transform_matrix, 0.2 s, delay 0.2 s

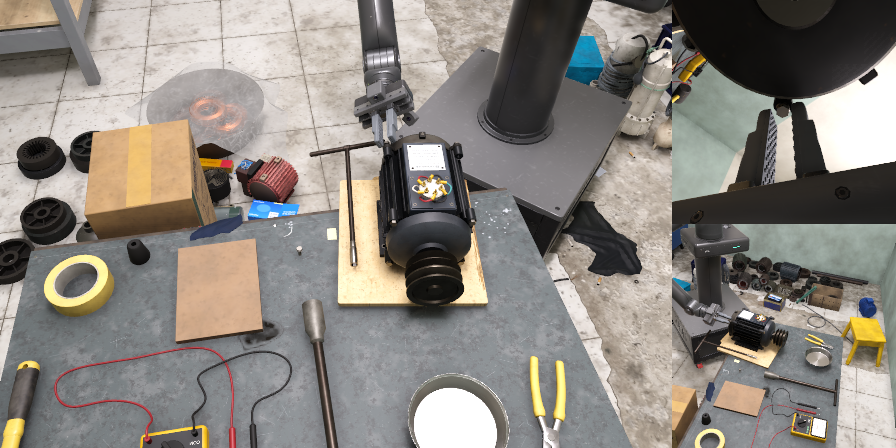R 506 -97 161, 82 57 0, -50 72 48, 15. Camera 1180 293 871, -50 -38 -78, -59 81 -1
matrix: -0.276 -0.498 0.822 0.506 0.392 0.722 0.569 -0.097 -0.877 0.480 -0.004 0.161; gripper: 0.015

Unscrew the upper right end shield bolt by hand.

matrix: -0.541 -0.195 0.818 0.508 0.762 0.298 0.575 -0.099 -0.356 0.934 -0.013 0.159
